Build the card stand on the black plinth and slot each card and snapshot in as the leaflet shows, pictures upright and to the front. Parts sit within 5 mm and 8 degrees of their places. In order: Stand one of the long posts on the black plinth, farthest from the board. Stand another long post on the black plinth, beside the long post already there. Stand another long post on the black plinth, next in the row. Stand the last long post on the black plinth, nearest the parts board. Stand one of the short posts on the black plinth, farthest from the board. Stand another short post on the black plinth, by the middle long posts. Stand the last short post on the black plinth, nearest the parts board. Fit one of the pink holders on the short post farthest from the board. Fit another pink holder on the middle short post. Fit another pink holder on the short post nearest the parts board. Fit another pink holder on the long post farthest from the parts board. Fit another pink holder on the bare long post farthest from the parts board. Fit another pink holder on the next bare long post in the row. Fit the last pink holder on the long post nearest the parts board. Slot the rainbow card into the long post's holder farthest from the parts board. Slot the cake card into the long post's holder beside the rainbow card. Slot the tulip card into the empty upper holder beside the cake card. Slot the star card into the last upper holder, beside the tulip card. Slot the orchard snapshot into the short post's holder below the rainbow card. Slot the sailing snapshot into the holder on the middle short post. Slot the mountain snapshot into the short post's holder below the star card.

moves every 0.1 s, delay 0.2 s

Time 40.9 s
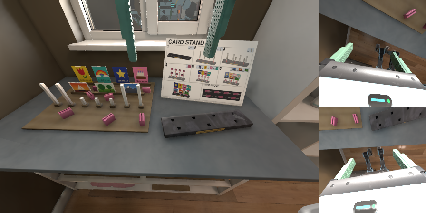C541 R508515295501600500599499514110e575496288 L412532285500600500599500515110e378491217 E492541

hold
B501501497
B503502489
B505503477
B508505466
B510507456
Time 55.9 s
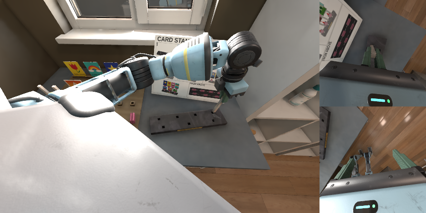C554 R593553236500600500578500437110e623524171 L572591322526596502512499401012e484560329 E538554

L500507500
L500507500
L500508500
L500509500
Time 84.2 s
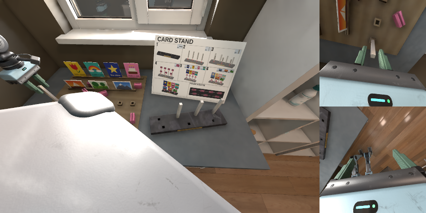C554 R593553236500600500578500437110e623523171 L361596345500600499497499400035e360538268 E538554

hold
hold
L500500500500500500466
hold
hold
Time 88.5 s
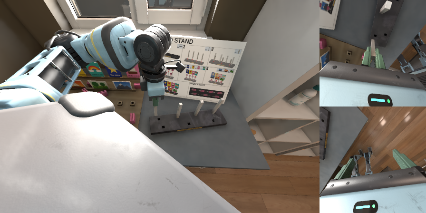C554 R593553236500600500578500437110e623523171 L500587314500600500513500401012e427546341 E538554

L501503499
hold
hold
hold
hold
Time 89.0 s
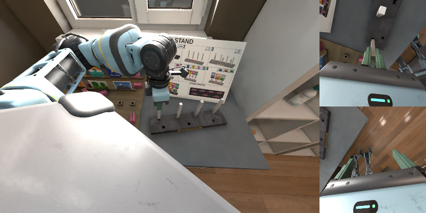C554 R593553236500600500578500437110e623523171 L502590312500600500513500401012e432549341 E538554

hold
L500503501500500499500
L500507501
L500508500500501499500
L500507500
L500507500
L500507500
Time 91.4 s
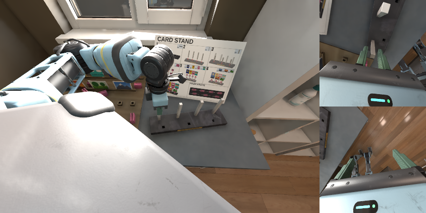C554 R593553236500600500578500437110e623523171 L502595313502600500512500401029e430551341 E538554

L486485513500501498500
L476492521500502498500e462491492
L467498527500503498500
L460502529500503497500
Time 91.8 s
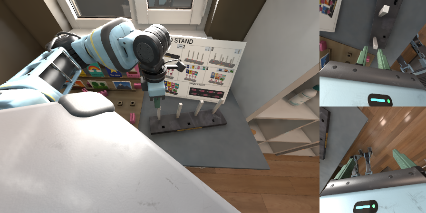C554 R593553236500600500578500437110e623523171 L498585317504600500511500401029e421546339 E538554

L457506527500503497503
L456508525501503497500
L455508523501503497504
L453509521500503496500
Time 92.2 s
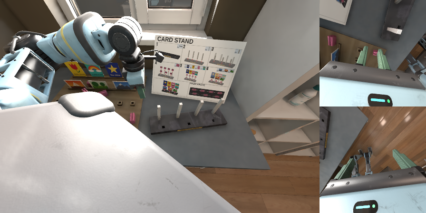C554 R593553236500600501578500437110e623523171 L481586329508600500507499400032e397544328 E538554

L453510518500503496500
L453511516501502497500
L452511514501502497500
L451512510500503497500e474486459
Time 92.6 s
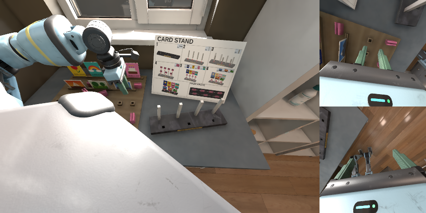C554 R593553236500600501578500437110e623523171 L463590337513599500502499400033e382539315 E538554

L452514507500503497503e478490461
L456515503500503497500
L461515499500503497500
L474514497
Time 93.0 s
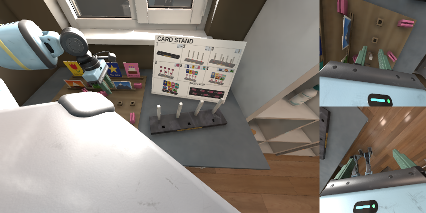C554 R593552236500600501578500437110e623523171 L442595343518598500499500400034e370533298 E538554

L487511497500501499500
L496508498
L498504499
hold
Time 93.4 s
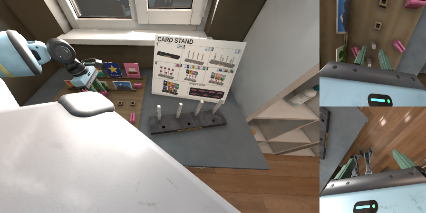C554 R593553236500600500578500437110e623524171 L430602342521598499495500400036e366531288 E538554

L500500500
hold
hold
hold
L502505498
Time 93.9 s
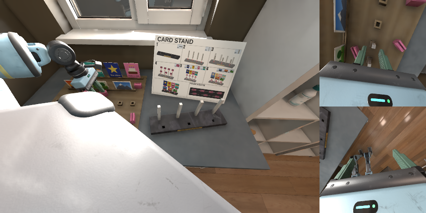C554 R593553236500600500578500437110e623523171 L429603342521598499495500400036e366530288 E538554

L503510497
L504514498
L504516500500500499500
L503515500
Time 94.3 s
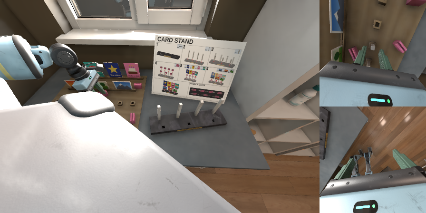C554 R593553236500600500578500437110e623523171 L430605341521598499495500400036e366530289 E538554

L502512500
L502509500
L501506500
hold
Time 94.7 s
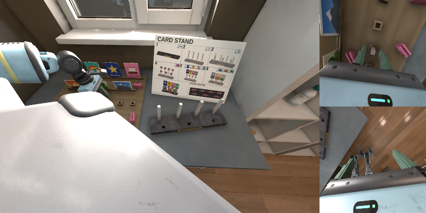C554 R593553236500600500578500437110e623523171 L432611341522598498495499400036e367531291 E538554

hold
L501500500500500500464
hold
L500500500
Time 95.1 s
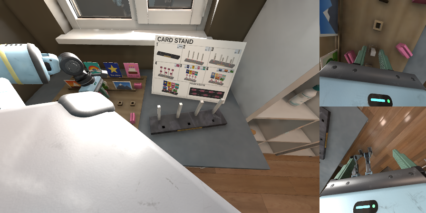C554 R593553236500600500578500437110e623523171 L432612341522598499495500400036e367531292 E538554

hold
hold
hold
L500492500
L500482500e497501493
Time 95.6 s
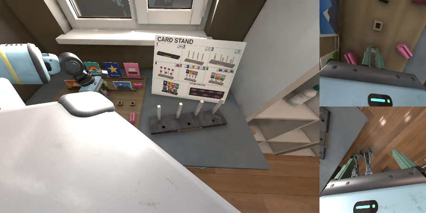C554 R593553236500600500578500437110e623523171 L432613341522598498495499400011e367531292 E538554

L500473500e497501492
L501468500e497498492
L507466500500496500500e499499497
L515467500499491500500e501502504
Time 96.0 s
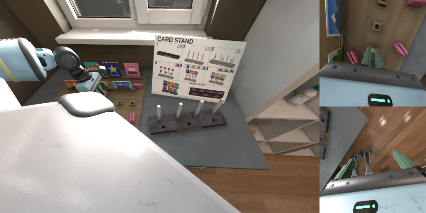C554 R593553236500600500578500437110e623523171 L432605341522598499495500400011e366531290 E538554

L526467499500487500500e505504513
L535467496500485500500
L542469493500484500500
L545473490499483500500
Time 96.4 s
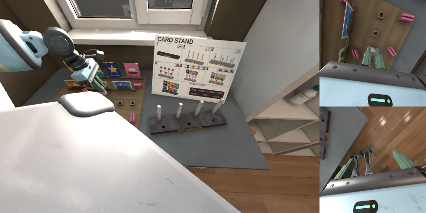C554 R593553236501600500578500437110e623523171 L440589340521598502510500401011e368532293 E538554

L547477487499483500500
L548481485500483500500
L548485484500483500500
L549487483500484500500
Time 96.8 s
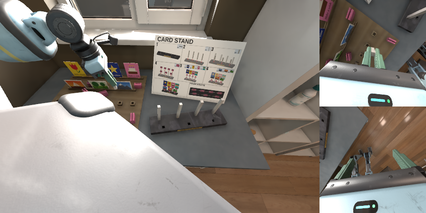C554 R593553236501600500578500437110e623523171 L458578336520598506532500405011e374535306 E538554

L550490482500483500500e557512549
L550493482500483500500e561506543
L550495482500483500500e567504537
L550498481500483499500e569502529
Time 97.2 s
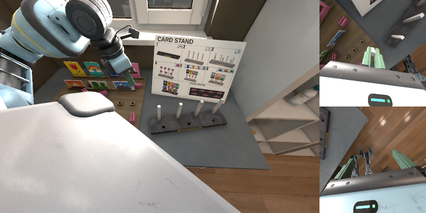C554 R593553236501600500578500437110e623523171 L479572328518598511555500416011e395541327 E538554

L551500481500483499500e568491521
L551502482500483500500e564479514
L551505483500483499500e559478508
L550507484500483499500e558480502
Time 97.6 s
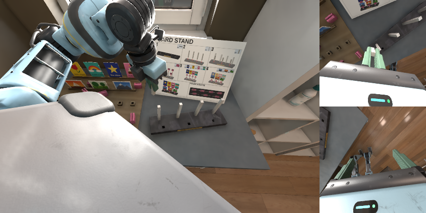C554 R593553236501600500578500437110e623523171 L501571320514598516574500433011e425541340 E538554

L550510485500484499500
L550513486500484499500
L550516488500483499500
L549518491500483499500
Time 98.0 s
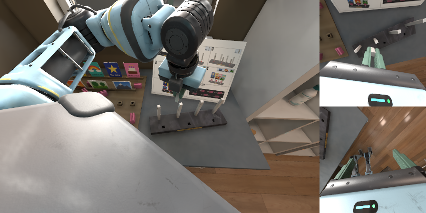C554 R593552236501600500578500437110e623523171 L523574313510598519588500453011e452532342 E538554

L548522493500484499500
L547526496500484499500e545511482
L546529500499483499500e540512481
L543531503499483499500e536515480
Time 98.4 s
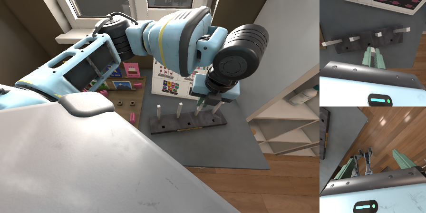C554 R593552236501600500578500437110e623523171 L546583307504598521598500480011e480537334 E538554

L537533507500485499500e530517481
L530532510500486499500e522518484
L519526510500490499500e515513489
L510519507500494499500e508509494
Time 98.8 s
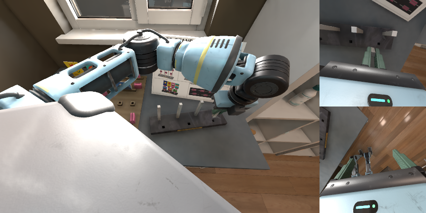C554 R593553236501600500578500437110e623523171 L563595308499598521600501502011e492542327 E538554

L504510504500497499500e502506498
L501504502
L500501501499499500500
hold
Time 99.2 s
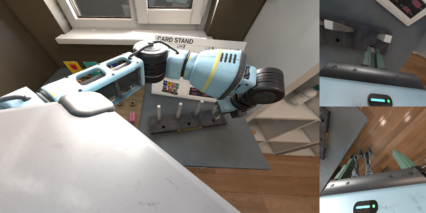C554 R593553236500600500578500437110e623523171 L568604311498598521599500513011e496546324 E538554

hold
hold
hold
L499507499
L499512499499501499500
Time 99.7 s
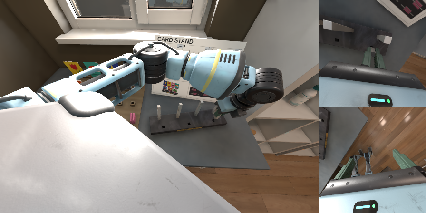C554 R593553236500600500578500437110e623523171 L568604311497598521599500513011e496546324 E538554

L499512499
L500508500
L500507500
L500507500
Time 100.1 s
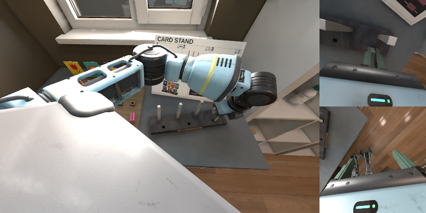C554 R593553236500600500578500437110e623523171 L568608311498598520599499513011e495549324 E538554

L500508500
L500509500
L500509500
L500508500
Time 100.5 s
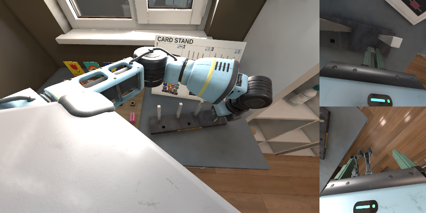C554 R593553236500600500578500437110e623523171 L568611311498598520599499513011e495550324 E538554

L500505500
hold
hold
L500502500500500500517
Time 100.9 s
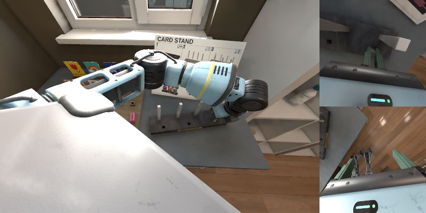C554 R593553236500600501578500437110e623523171 L568613311498598520599499513011e495552323 E538554

hold
hold
hold
hold
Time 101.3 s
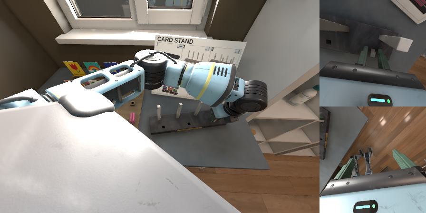C554 R593553236500600500578500437110e623523171 L568614311498598520599499513028e495552323 E538554

hold
L500492499
L501483497
L501472494
L501465492e503479500
L501462492
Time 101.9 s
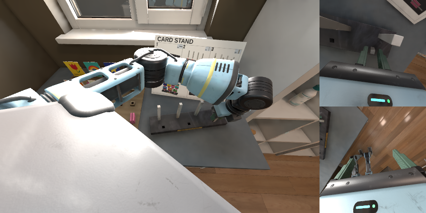C554 R593553236500600500578500437110e623523171 L568609310498598520599499513028e495551323 E538554

L499466493
L494472496
L485477499499500500500
L472480504498501500500
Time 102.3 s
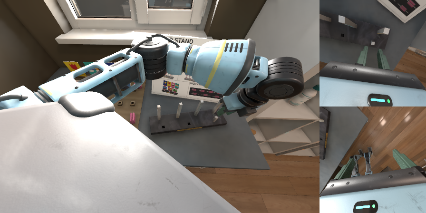C554 R593553236500600500578500437110e623523171 L568594307499598520599499513028e496542324 E538554

L460483507e466489522
L454487509498502500500e459481523
L451490510e455485522
L449493511498501501500e452494520
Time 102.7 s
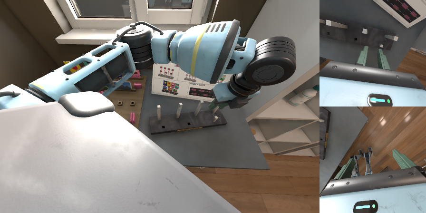C554 R593553236500600501578500437110e623524171 L555585309499598518599499511028e487538330 E538554

L449495511497501501500e451499517
L449496511497502500500e448501514
L448498511498502500503e448503510
L449498511498501501500e448500506
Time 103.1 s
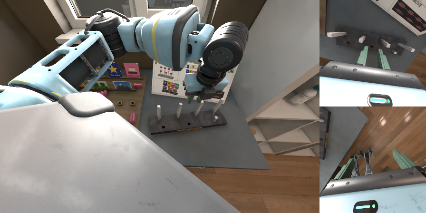C554 R593553236500600500578500437110e623523171 L530582314500599515600499508028e460534340 E538554

L449500511498501501500
L449501511498502500500
L449503511498502501500
L449503511498501501500
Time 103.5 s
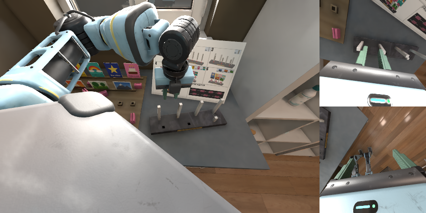C554 R593553236500600501578500437110e623524171 L510582319500599513600499506031e443535342 E538554

L449504511498501500500
L449504511498502500503
L449505511497502501500
L450506511
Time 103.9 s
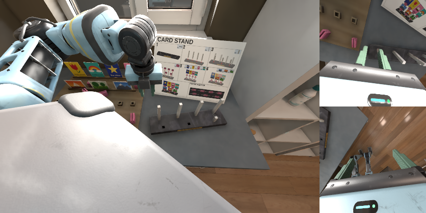C554 R593553236500600501578500437110e623524171 L488583324501599510600499504032e416538338 E538554

L451507511498501500500
L450508511498502500500
L450508511498502500500
L450510511498501500503e462501457
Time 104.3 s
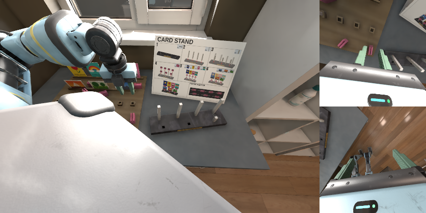C554 R593553236500600501578500437110e623524171 L466586329501600507600499501034e392540325 E538554

L451511511498501501500e467503458
L451512511499502500500e474502458
L451513511499502500500e476500458
L451515510498501500500e482500463
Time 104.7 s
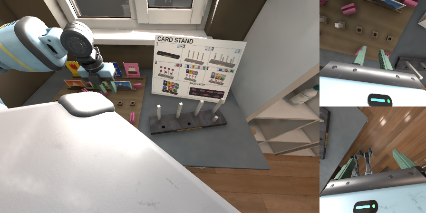C554 R593552236500600501578500437110e623523171 L444590334501600504600500499037e374540306 E538554

L453516510498501501500
L458518510499502501500
L464519508499501500500
L476516506499501500500
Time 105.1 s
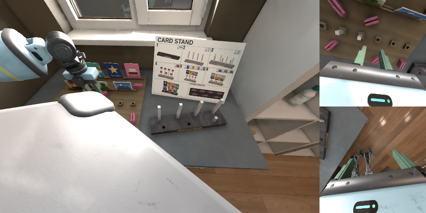C554 R593554236500600501578500437110e623524171 L424597340500600501600500497037e366541289 E538554

L486513503
L494507502
L498503500
hold
